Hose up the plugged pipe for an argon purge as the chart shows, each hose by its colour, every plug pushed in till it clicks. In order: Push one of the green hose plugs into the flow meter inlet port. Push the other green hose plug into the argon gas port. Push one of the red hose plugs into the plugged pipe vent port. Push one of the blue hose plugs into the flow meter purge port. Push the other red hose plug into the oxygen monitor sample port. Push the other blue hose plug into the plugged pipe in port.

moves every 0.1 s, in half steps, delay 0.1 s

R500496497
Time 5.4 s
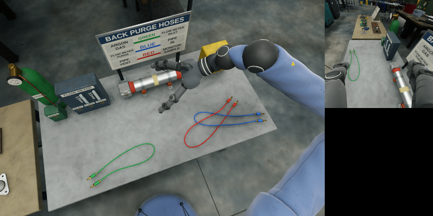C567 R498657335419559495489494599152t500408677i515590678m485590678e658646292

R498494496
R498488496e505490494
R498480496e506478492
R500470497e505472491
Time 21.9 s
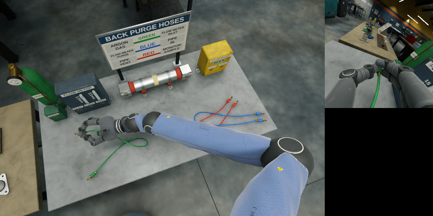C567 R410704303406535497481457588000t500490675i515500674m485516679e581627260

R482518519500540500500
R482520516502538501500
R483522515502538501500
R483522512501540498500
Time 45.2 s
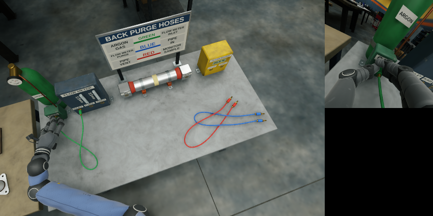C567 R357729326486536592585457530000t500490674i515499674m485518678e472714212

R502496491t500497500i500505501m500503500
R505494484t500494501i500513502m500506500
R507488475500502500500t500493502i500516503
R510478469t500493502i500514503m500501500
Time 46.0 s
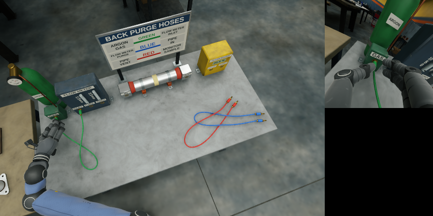C567 R364723317488538592586458528018t500479676i515519678m485521678e474716206

R589486511486518501500t500499500e469516408
R596490518487520500500i500501500e460510416
R599492521487520500500e456504433
R599494521484520500500e444500442
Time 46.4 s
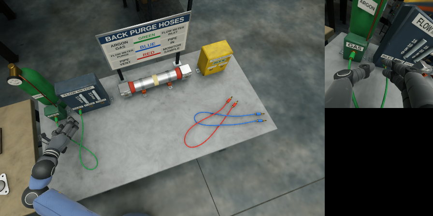C567 R384721320499547588590462521019t500478676i515520678m485521678e469720188

R599492521484520500500e437496454
R599492521484520500500e464494497
R597492520484520500500e488494531
R599492521486520499500e488494537
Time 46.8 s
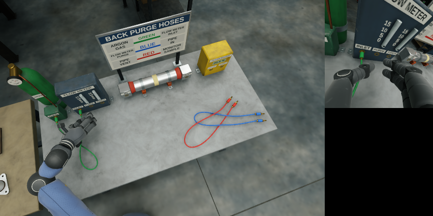C567 R407720325510558581593465514020t500478676i515520678m485521678e461719179

R598492523487520500500e468492520
R596492521489520501500e465490518
R596494518490520500500e483492527
R599496521494520498500e492494529
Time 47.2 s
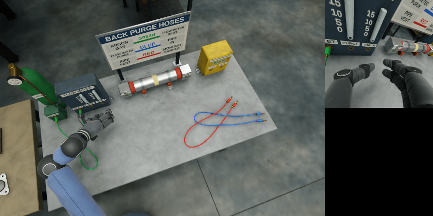C567 R429719330520565573594467504020t500478676i515520678m485521678e458718184

R598498523496520499500e488494521
R598498523497520500500e491496521
R597498520498520499500e492496519
R597498520498520499500e496496520
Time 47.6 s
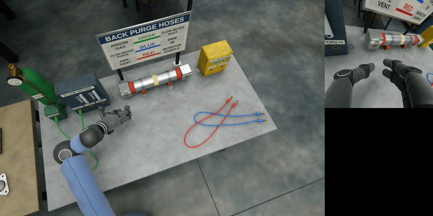C567 R451719335530567568594467492020t500478676i515520678m485521678e457717188

R597498520500520500500e497496523
R597498520501520498500e490494522
R596498521500518497500e489494527
R596498521498518499500e485490529
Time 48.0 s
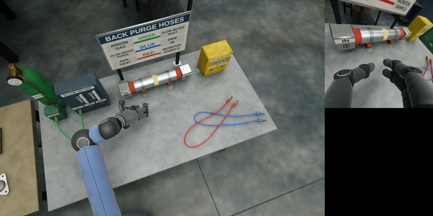C567 R474720340539568562592467479020t500478676i515520678m485521678e455716192

R597498520500518500500e486490533
R596498518501518498500e487488536
R597498520501520498500e477486538
R596498521503520497500e470482540
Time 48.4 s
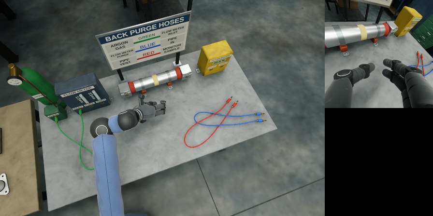C567 R496721344547568556588467467020t500478676i515520678m485521678e452714199

R596500521502518494500e467480538
R597500520505518491500e494486536
R596498518508518491500e530498532
R596500518509518489500e549506529
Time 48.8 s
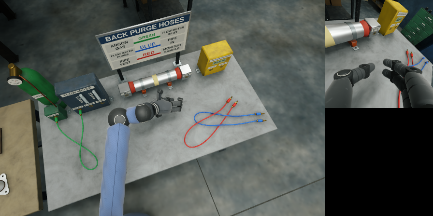C567 R518722349557565550581465454020t500478676i515520678m485521678e448711207

R596502521510518485500e555506527
R596502521511518483500e557504525
R596502521511518483500e555502527
R595502520511518483500e556498530
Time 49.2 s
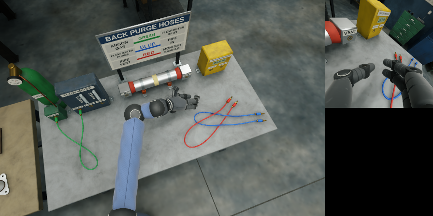C567 R541723354570555545570460441020t500478676i515520678m485521678e459712213

R596500521511516483500e556496533
R597502520510516485500e555494537
R596508518510516485500e554492538
R593514519509514486500e554488538
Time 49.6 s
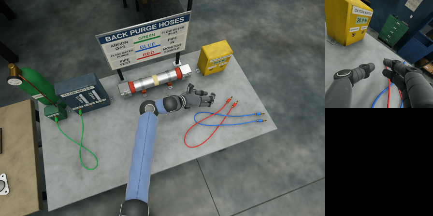C567 R563724359581544538556457429020t500478676i515520678m485521678e470711220

R590522513509512489500e551488536
R581528509508510491500e547488531
R563530505505508494500e540490524
R550528502
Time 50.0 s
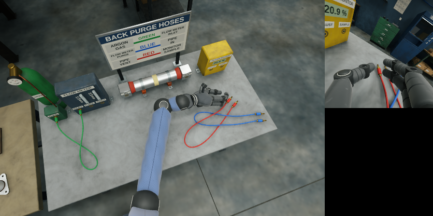C567 R582730362588535532546457422020t500478676i515520678m485521678e481709227

R534524499501502498500
R524516499
R510508498
R503500497
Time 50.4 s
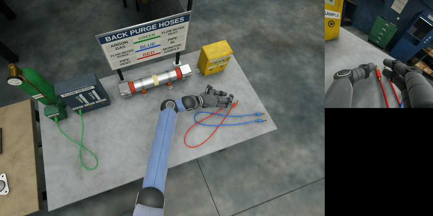C567 R590735362589533531543457421020t500478676i515520678m485521678e486708229

hold
hold
R500496497
R502498494
R506500492500502500500
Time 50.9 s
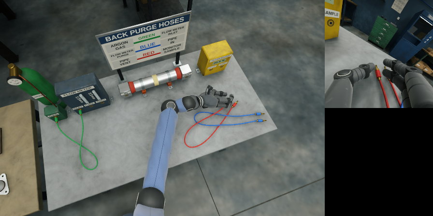C567 R590736362589534531544457421020t500478676i515520678m485521678e486708229

R506500492
R506500492
R506504492
R505506494
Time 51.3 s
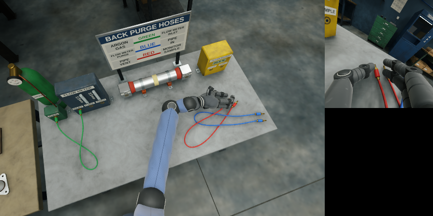C567 R591737361589534530543457420020t500478676i515520678m485521678e487708229

R502506494500492500500
R502504494500480500500
R501502493500474500500
R501500493500470500500
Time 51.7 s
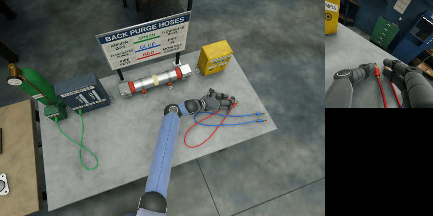C567 R592739360587534536548457424020t500478676i515520678m485521678e489711223

R501500493500466500500
R501502493502466501500
R501502493502466501500
R501500493501466498500e563512425
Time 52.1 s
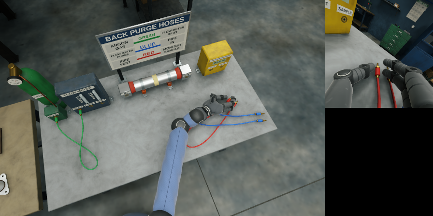C567 R592740360576535555565457437020t500478676i515521678m485521678e497716206

R501502493501474498500
R499504494502484501500
hold
hold
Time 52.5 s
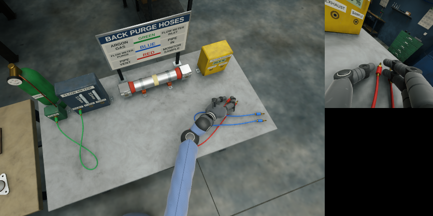C567 R592741359565534567575457449019t500479676i515521678m485521678e506718193

R501502498t500501501i500497500m500497500
R501508498t500504501i500495500m500495500
Ri500495500m500495500
R501508496t500504501i500495500m500495500
